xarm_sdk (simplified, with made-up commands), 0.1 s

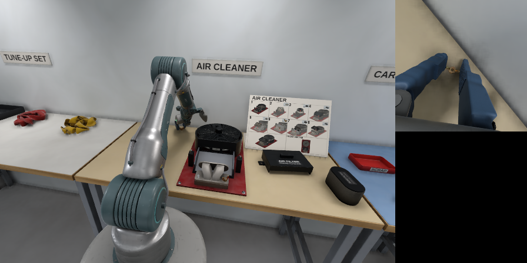R 752 -281 25, 66 -3 -75, 12 -98 14, 29. Base. Camera -322 -41 536, 85 -27 -45, -29 -96 2
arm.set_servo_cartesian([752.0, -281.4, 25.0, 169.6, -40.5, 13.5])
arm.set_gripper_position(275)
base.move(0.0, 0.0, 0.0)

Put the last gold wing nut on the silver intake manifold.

arm.set_servo_cartesian([751.6, -281.0, 28.4, 169.6, -40.5, 13.6])
arm.set_gripper_position(0)
base.move(-0.1, 0.0, 0.0)
